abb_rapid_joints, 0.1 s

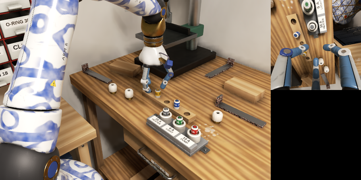R joints -13 31 -19 90 11 62 -125, 557 -2 1007, 0 0 -100, -45 89 0, 47, tips 0 -31 147, 27 16 147, -27 16 147. Torso joints 550. Base. Camera -102 -328 1445, 73 44 -53, 50 -87 -4
MoveAbsJ [-13.4,30.7,-18.9,89.7,10.6,61.5,-124.6], vmax, fine, tool0;
g_MoveTo 46.5;
Set_thumb [0.0,-31.2,147.1];
Set_index [26.9,15.9,146.6];
Set_middle [-27.0,16.0,146.5];
Set_torso [550.1];
Set_base [0.0,0.0,0.0];

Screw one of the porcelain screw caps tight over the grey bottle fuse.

MoveAbsJ [-16.6,34.2,-16.9,84.1,10.9,63.5,-130.5], vmax, fine, tool0;
g_MoveTo 47.3;
Set_thumb [0.0,-31.3,147.0];
Set_index [27.6,16.2,146.6];
Set_middle [-27.4,16.2,146.6];
